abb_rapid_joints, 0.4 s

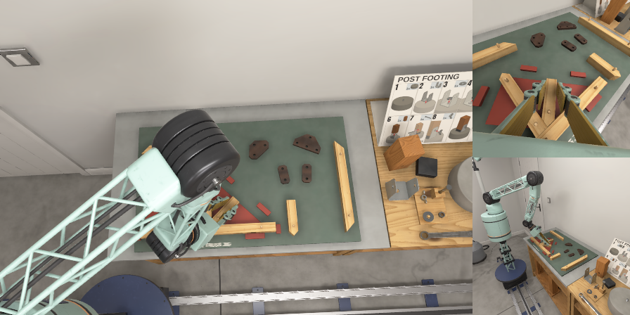R joints 58 70 136 -7 -66 -6, 420 -545 65, 43 -47 -77, -73 -68 1, 30. Torso joints 340. Base. Camera 131 -610 1408, 33 2 -94, -6 -100 -4
MoveAbsJ [57.5,70.2,136.5,-6.8,-66.3,-5.6], vmax, fine, tool0;
g_MoveTo 30.0;
Set_torso [339.7];
Set_base [0.0,0.0,0.0];

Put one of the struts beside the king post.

MoveAbsJ [57.5,70.3,136.4,-6.8,-66.4,-5.6], vmax, fine, tool0;
g_MoveTo 47.3;
Set_base [0.0,-0.1,0.0];
